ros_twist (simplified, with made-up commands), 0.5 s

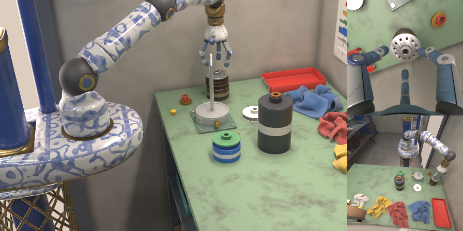R 569 367 153, 1 0 -100, -58 81 0, 67, tips 0 -46 147, 32 19 147, -35 20 147. Base. Camera 115 -1351 926, 14 86 -49, 98 -19 -7

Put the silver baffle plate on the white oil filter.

twist: {linear: {x: -0.001, y: 0.002, z: -0.012}, angular: {x: 0.00, y: 0.00, z: 0.00}}
gripper: {position: 0.046}
thumb: {thumb_x: 0.000, thumb_y: 0.016, thumb_z: 0.000}
index: {index_x: 0.000, index_y: -0.001, index_z: 0.000}
middle: {middle_x: 0.006, middle_y: -0.003, middle_z: 0.000}
cmd_vel: {linear: {x: 0.000, y: 0.000}, angular: {z: 0.000}}
